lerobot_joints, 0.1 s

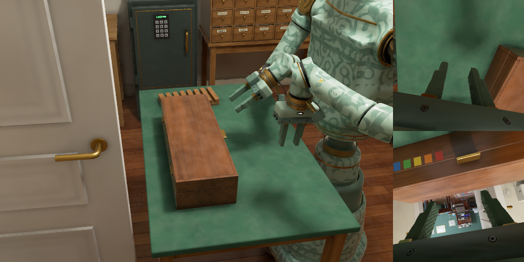R joints 30 10 -59 126 29 -137 109, 430 -53 1005, 79 -10 -61, 12 99 0, 69. L joints 71 55 -69 129 118 -120 14, 376 221 1020, 6 -1 -100, 99 -13 6, 34. Torso joints 377. Base. Camera 900 1013 1657, -25 -80 -55, -96 29 0
{"right_j1.pos": 29.8, "right_j2.pos": 9.6, "right_j3.pos": -59.4, "right_j4.pos": 126.4, "right_j5.pos": 28.8, "right_j6.pos": -137.1, "right_j7.pos": 108.7, "right_grip.pos": 63, "left_j1.pos": 71.5, "left_j2.pos": 55.2, "left_j3.pos": -68.8, "left_j4.pos": 129.0, "left_j5.pos": 118.3, "left_j6.pos": -120.4, "left_j7.pos": 14.0, "left_grip.pos": 31, "t1.pos": 376.7, "forward.pos": 0.0, "left.pos": 0.0, "turn_left.pos": 0.0}

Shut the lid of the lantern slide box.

{"right_j1.pos": 27.4, "right_j2.pos": 5.6, "right_j3.pos": -53.4, "right_j4.pos": 131.2, "right_j5.pos": 32.6, "right_j6.pos": -145.6, "right_j7.pos": 105.8, "right_grip.pos": 63, "left_j1.pos": 71.4, "left_j2.pos": 55.2, "left_j3.pos": -68.9, "left_j4.pos": 128.9, "left_j5.pos": 118.2, "left_j6.pos": -120.4, "left_j7.pos": 13.9, "left_grip.pos": 31, "t1.pos": 377.1, "forward.pos": -0.1, "left.pos": -0.1, "turn_left.pos": 0.0}
